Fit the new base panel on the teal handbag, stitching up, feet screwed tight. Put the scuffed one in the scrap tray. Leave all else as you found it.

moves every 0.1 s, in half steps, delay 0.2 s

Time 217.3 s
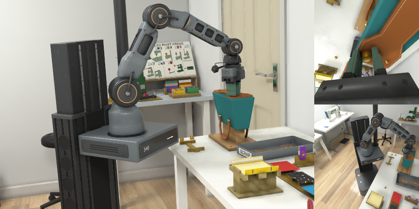C510 R574583712501600500546500589025e499498691

R500500500500382500500
R500500500500382500500
R500500500498382500500
R500500500498380500500
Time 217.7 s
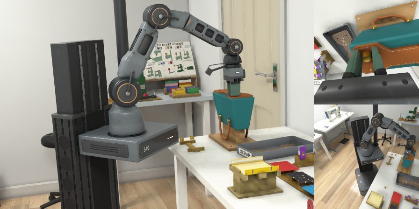C510 R574583712500600500459500591025e499498691

R500500500498380500500
R500498498498382500500
R500500500498382500500
R500500500498380502500
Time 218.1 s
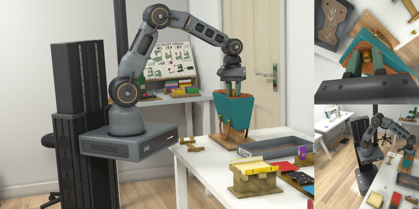C510 R574583712500600500403501525025e499498691

R498500500498380502500
R500500500500380500500
R500500500500380500500
R500500498498382500500
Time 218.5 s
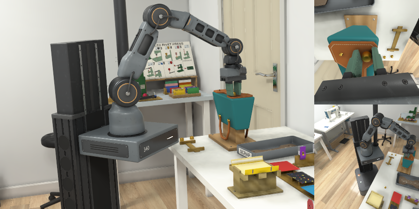C510 R574583712500600500420500440025e499498691

R500500500498386500500
R500498500500400500500
R500500500500424500500
R500500500500458500500
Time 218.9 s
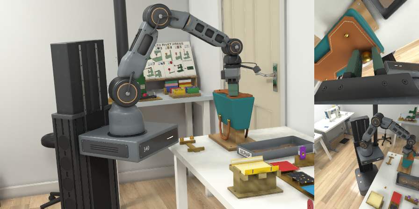C510 R574583712500600500491500400025e499498691

R500500500500486500500
hold
hold
R500500500500504500475
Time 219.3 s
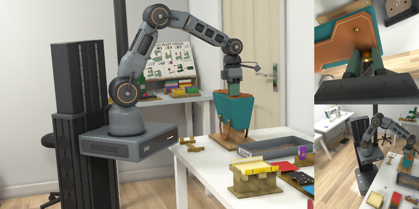C510 R574583712501600500510500401025e499498691

R500500500500506500500
R500500498500506500500
R500500498500510500500
R498500500500534500500
R498500500500562500500
